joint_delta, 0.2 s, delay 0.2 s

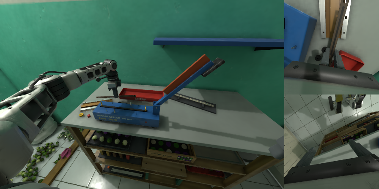R joints 129 66 -103 126 -64 99 -120, 318 -250 221, 0 0 -100, 0 100 0, 110. L joints 82 48 -79 57 83 -91 -55, 551 404 58, 0 -1 -100, 90 44 0, 15. Torso joints 386. Base. Camera 121 34 428, 77 32 -56, 38 -92 0

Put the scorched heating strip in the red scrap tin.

R501504501503501502500500 L501499500501499499502485 B542496395
